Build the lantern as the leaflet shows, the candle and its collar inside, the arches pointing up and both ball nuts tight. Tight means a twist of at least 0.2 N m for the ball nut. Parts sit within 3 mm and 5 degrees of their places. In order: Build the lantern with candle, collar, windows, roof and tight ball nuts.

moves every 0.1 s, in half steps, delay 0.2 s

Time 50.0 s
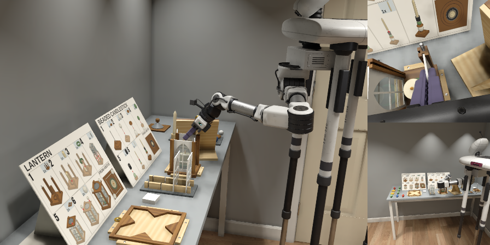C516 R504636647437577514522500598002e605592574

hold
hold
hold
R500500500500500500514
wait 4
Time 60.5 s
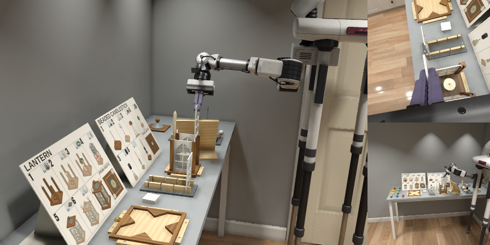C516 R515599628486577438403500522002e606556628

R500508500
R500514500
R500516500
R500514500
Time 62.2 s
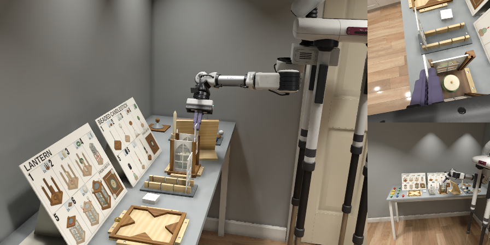C516 R515624628486577438403500522002e604569625

R500540500
R502526501
R502520501
hold
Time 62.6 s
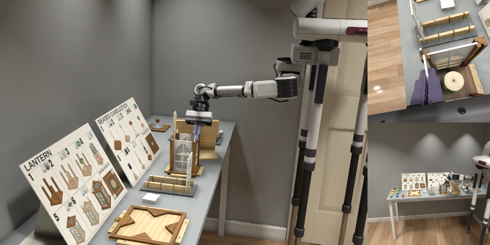C516 R515634628486578438402500522002e603573625

hold
hold
R500502500500500500514
hold
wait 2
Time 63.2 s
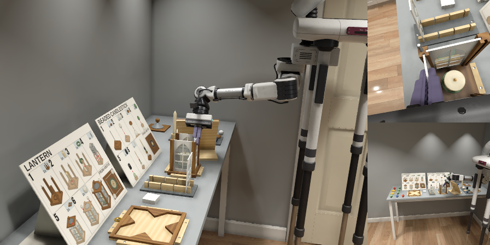C516 R515636629486577438403500522002e603574625

hold
R500500500
hold
hold
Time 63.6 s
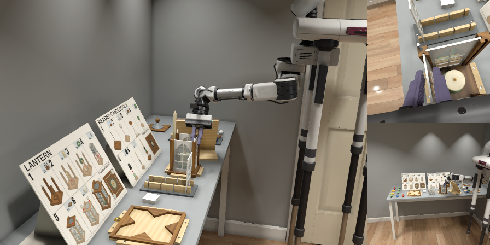C516 R515636629486577438403500522016e603574625

R502478508
R503452514500500500514
R503426514
R501418503
R495430475
R491454444
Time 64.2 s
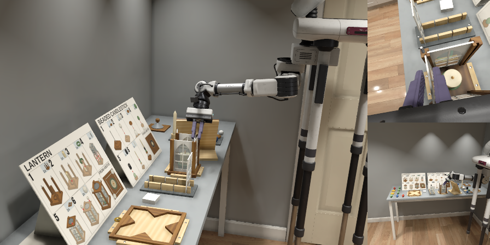C516 R515626631486577438403500522028e604568626

R485480409
R480496384497500501500
R478510372
R477518373494500501500
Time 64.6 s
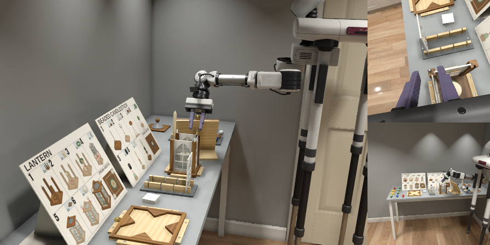C516 R513617618486577438402500522030e607566625

R480534387
R483550408
R486566436
R489574457
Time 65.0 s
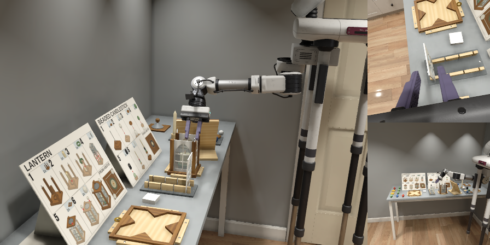C516 R508622593486576436402500522030e606571625

R494566470
R495548475
R495524485
R497508493
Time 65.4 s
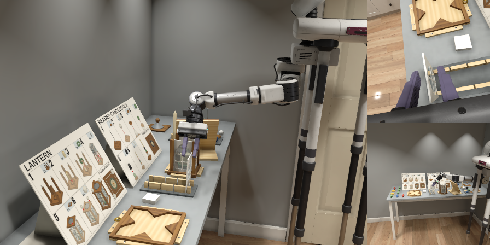C516 R506635584486576436402500522030e604578625

hold
hold
R503500499499500502485
R503500499499502502470
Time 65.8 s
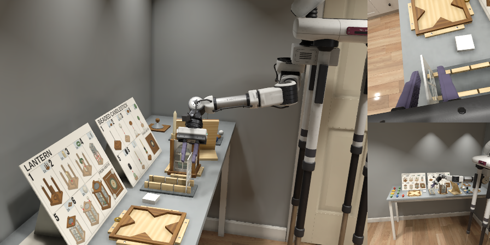C516 R506637583486576436402500522030e604579625

hold
hold
R500500500
hold
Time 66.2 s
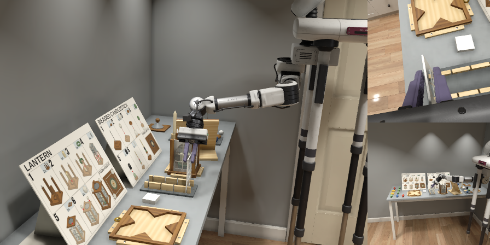C516 R506637583485575436403500523003e605579625

hold
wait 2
R500478500
R500454500
R500432500
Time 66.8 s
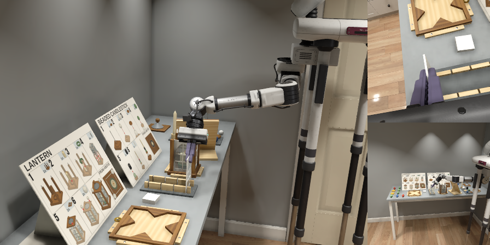C516 R506636583485575436403500523002e605578624

R499420504
R497404515
R495394530
R492394552
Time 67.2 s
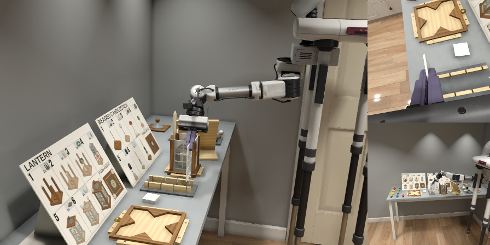C516 R506620584484575436403500523002e606570625

R489404572
R488416588500498500500
R486428598
R485438604501498498500
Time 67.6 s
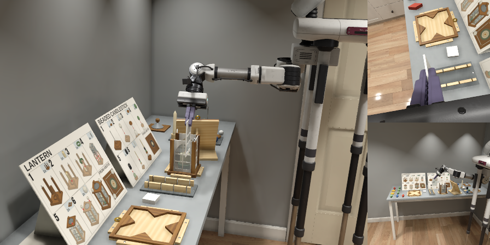C516 R505600598484575436403499523002e604559627

R484448609
R482458608
R481472602
R481496581
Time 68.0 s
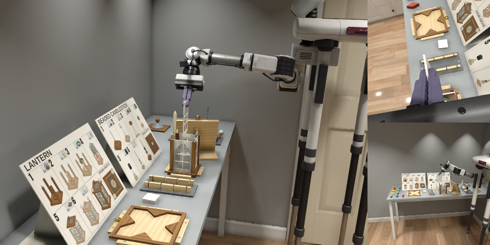C516 R502589619485575436402500522002e597552632

R484520558
R488536530
R491536511
R494526501
